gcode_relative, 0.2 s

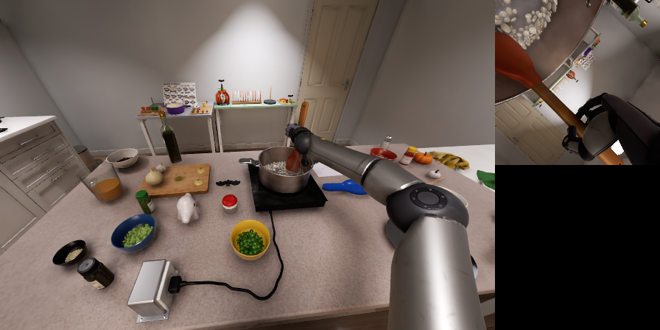R 754 -292 1181, 67 -72 -18, 73 68 -1, 7, tips 15 25 91, 16 52 91, 5 38 53, -8 37 47. Base. Head -6 35. Camera 139 -11 1465, 81 -8 -58, -10 -99 0

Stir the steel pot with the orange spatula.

G91 G1 X10.8 Y26.4 Z-0.8 A0.0 B0.0 C0.0 S0.0
